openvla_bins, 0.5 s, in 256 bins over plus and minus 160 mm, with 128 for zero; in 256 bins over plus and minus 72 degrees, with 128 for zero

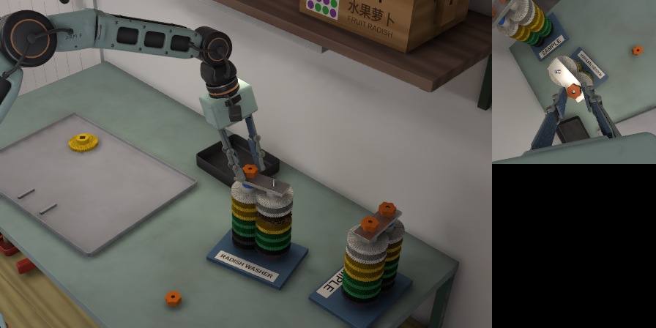R 5 3 1471, 27 82 51, -84 45 -29, 35. Base. Camera 1116, 0 -80 -59

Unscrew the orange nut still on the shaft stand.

128 128 127 125 110 115 57 128 128 128
